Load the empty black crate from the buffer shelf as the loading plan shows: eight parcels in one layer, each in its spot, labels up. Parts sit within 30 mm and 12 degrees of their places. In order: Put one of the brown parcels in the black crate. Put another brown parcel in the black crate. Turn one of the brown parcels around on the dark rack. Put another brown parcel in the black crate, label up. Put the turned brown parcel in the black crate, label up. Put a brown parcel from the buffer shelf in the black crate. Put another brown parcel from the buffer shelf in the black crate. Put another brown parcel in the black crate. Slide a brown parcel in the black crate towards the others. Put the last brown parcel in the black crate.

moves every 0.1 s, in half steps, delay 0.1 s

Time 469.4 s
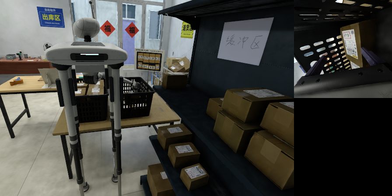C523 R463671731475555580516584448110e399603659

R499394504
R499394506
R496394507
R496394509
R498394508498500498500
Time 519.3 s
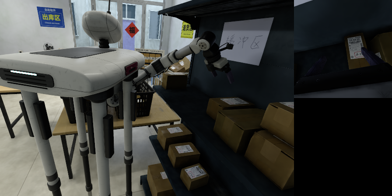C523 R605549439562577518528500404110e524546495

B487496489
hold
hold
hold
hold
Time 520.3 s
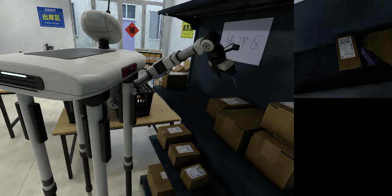C523 R605550433562577517526500404110e526547491

R491560523500496500500
R491554521500496500500
R495534511
hold
hold
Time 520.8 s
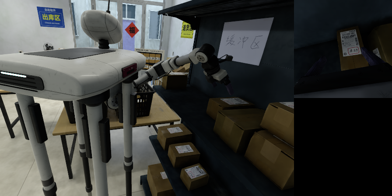C523 R603561437562576518528500404110e526551498

hold
hold
R509504498495500505500
R521508497487502511500
R530510492482504514500
R535510491480504516500
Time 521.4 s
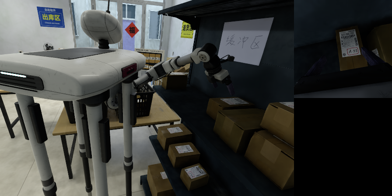C523 R606562437558581513528495404110e528553496

R537510492480504518500
R537510492480506518500
R530510494482504514500
R521506497488502510500
R511502496493502505500
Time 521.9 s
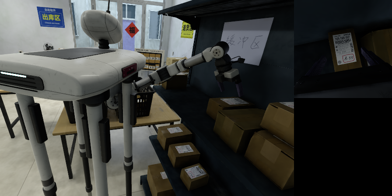C523 R614565435546589497526483405110e532557491

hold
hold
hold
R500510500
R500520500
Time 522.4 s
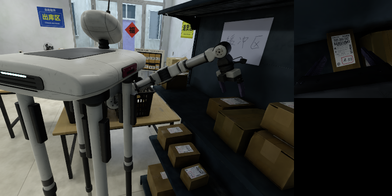C523 R616566434544590494525481405110e532558490

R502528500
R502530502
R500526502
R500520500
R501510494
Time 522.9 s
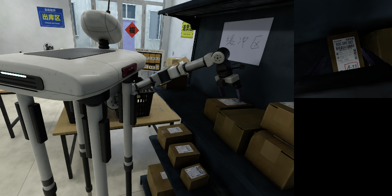C523 R616573435544590494526481405110e533562493

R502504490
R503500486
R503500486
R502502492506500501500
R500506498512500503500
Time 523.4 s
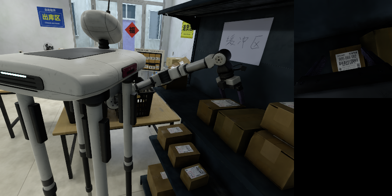C523 R617573432544590495526482405110e534561491

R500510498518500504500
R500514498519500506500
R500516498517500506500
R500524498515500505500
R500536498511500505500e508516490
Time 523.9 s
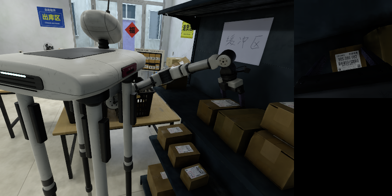C523 R617574432541591507527496404110e534558484

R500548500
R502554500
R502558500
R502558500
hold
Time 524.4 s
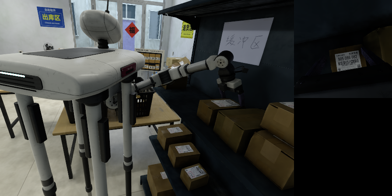C523 R616575432545589504528490404110e534561487

hold
R502540498
R503524497
R495504493
R482488488512506509500
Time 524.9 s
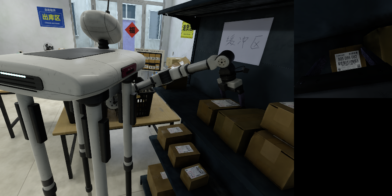C523 R617574431542590506528493404110e534560486

R455484480503506507500
R433486481495504505500
R434492485493502505500
R452498487493502503500
R474500490
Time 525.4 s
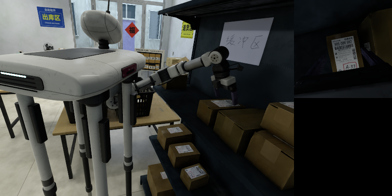C523 R604571426539592502525492403110e533558488

R490500498498500502500
hold
hold
hold
hold
R493508503
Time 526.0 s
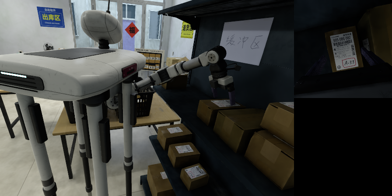C523 R601571426538592501525490404110e532558490

R488514506
R494512501
R500504492
R503502486
R503502486
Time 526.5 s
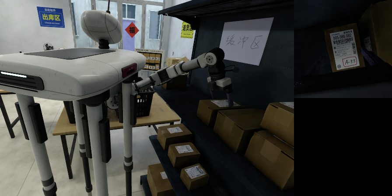C523 R600573425538592501525490404110e533559491

R502506492504500499500
R501510494511502498500
R501516494515502499500
R503520495513500499500e508506483
R503526497508500500500
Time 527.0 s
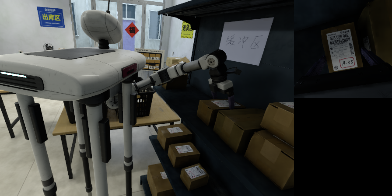C523 R601576423539592508524498403110e533559487

R502530498
R500526498
R500518500
R500510500
hold
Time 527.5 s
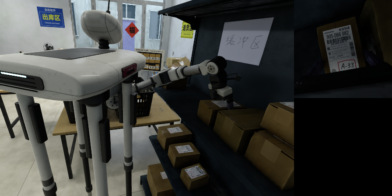C523 R601581423539592510524501403110e534561488

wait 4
R500498502
hold
hold
hold
R500500500500500498460
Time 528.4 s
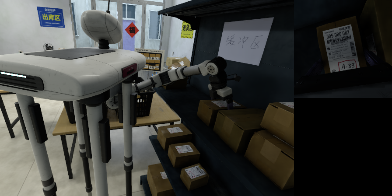C523 R601582423539592510524500403110e534561488

R500500500500500498460
R500500500500500500460
hold
hold
R500502500500500500490
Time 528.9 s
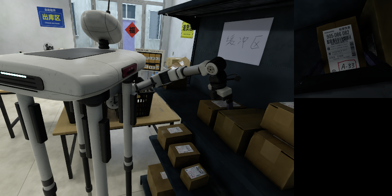C523 R601582423539591510524500403108e534561489

R500494500500500500490
R500480500500500500490
R496456499498502498500
R487432495500506492500
R477414491501512486500
R474408490502514484500
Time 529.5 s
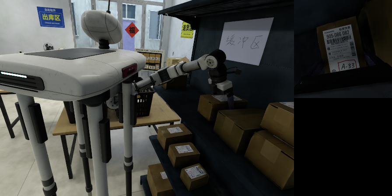C523 R599572423543590509521500402108e533557488

R472408490502516484500
R472410488502516484500e482466498
R472410488502516484500
R472410488502516484500
R474418490502514484500
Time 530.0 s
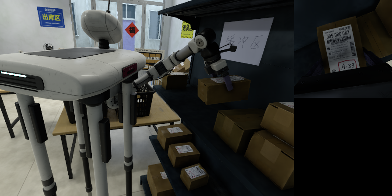C523 R592545419557582502504500400108e526545487

R477434491501512486500
R487456495500508492500
hold
hold
hold
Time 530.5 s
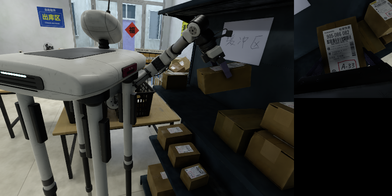C523 R589536418562578498498500400108e523541487

R498496500
R498496500500500498500
B501501501
B509504509
B522510522
B535517537
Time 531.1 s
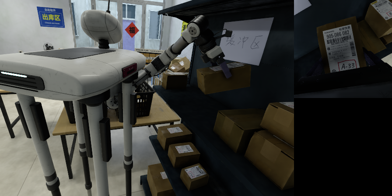C523 R588536422563578500500501400108e520541494

B544523547
B548525550
B546523547
B537518539
B524512525
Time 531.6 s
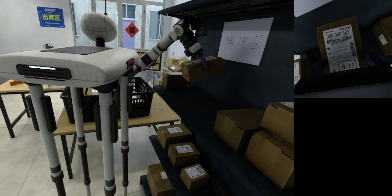C523 R577536475562578510516500401108e498541533

B510505511
B507501506
B515501511
B528504521
B540506530
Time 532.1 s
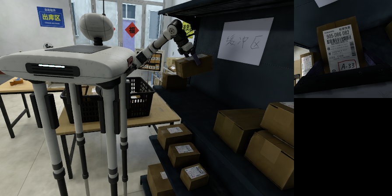C523 R574536489561578514522501402108e492541545

B550508536
B557509541
B562510545
B565511548
B565512548
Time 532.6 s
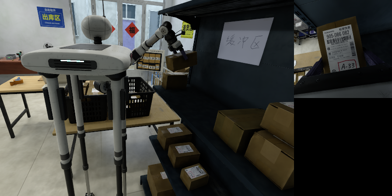C523 R561536541558578523536500407108e470541585

B564511547
B560510545
B555509541
B547508535
B538506528
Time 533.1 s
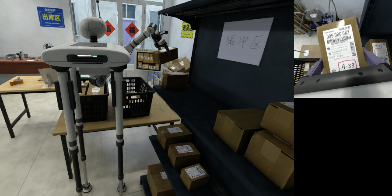C523 R539536591554578531550500413108e447541616

B528504521
B517502513
hold
hold
hold
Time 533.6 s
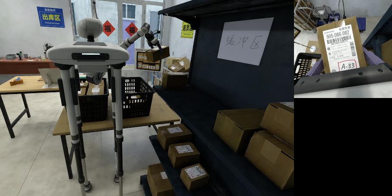C523 R527536611552578535556500417108e434541630

hold
hold
hold
hold
R476498517499504504500
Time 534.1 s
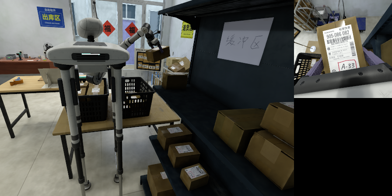C523 R528536611552578535556500417108e434541629

R450498538496508507500
R428498558496512509500
R418500566495514511500
R413500567495514513500e442528548
R411500568495514513500
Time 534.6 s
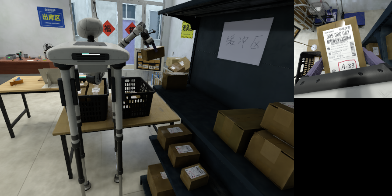C523 R512536623549583527547501412108e421545641

R413500569495514513500
R413502569493514513500e429514531
R418518566493514513500e418514529
R425542559495512511500e408516525
R450572540498508508500e426532527
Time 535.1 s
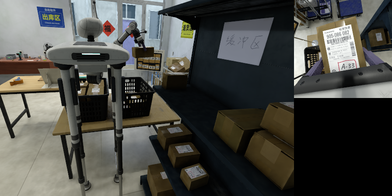C523 R489540641541590516535501406108e400551650

R475592521499506506500e439542525
R492604508e446540521
R499606504
R502606502
R502606502
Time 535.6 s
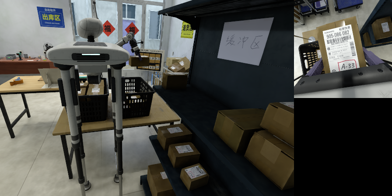C523 R484564645539591514532501405108e389560655

R502606500
R502606500e484564517
R502606500
R502608500498500502500
R502606500
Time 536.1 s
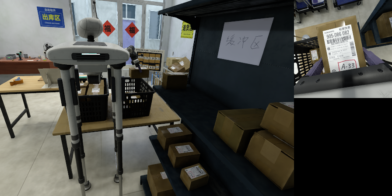C523 R485597646539591514532501405108e382580660

R500604500500502502500
R500606500e487562503
R500606500e489562502
R500606500
R498606500
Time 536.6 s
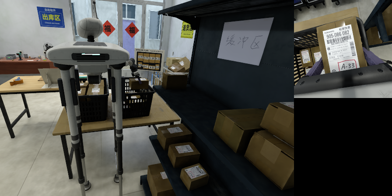C523 R486624646538591513531501405108e379594660

R498606500
R498606500
R498606500
R498602500e490560488
R498584500
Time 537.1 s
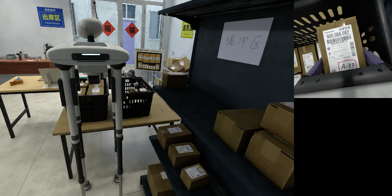C523 R486657646538591513531500405108e376612658

R498562500
R498532500
hold
hold
hold
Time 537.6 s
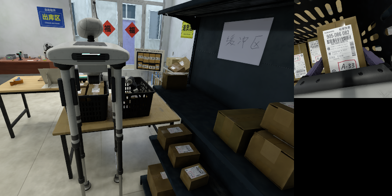C523 R485668645538592513531500405108e375617657

R500496500
hold
hold
R500496498
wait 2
R500496500
hold
Re503480505
Re504452511
Re507432514
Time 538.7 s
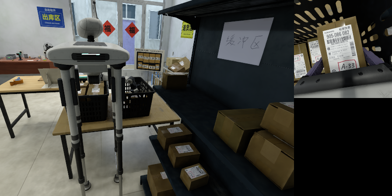C523 R486668645538592513531500405108e376613658

Re510422512
Re512416511
R500496500e517416508
Re518420504
Re523422499
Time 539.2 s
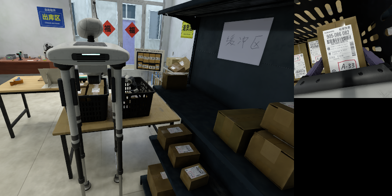C523 R486668645538592512531500405108e379591660

Re517442498
hold
hold
hold
hold
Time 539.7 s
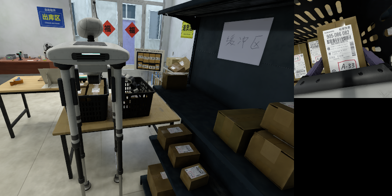C523 R486668645538592512531500405108e382584660

R511510498
R521528499
R519548498
R511562498e522536503
R504570499
